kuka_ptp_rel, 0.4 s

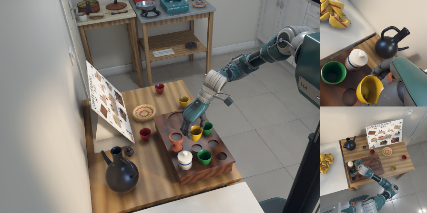R joints 12 45 -22 129 33 -79 28, 451 -160 1026, 0 0 -100, 96 27 0, 47, tips 14 14 124, 24 76 125, 6 75 125, -10 43 55, -22 42 51. Torso joints 848. Base. Camera 775 615 1836, -19 -76 -63, -96 28 -6

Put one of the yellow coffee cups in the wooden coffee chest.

PTP_REL {A1 -4.20, A2 -0.56, A3 -1.89, A4 -3.11, A5 -3.09, A6 6.75, A7 -2.32}
GRIP(32.5)
SET_thumb({thumb_x 1.1, thumb_y -0.2, thumb_z 0.1})
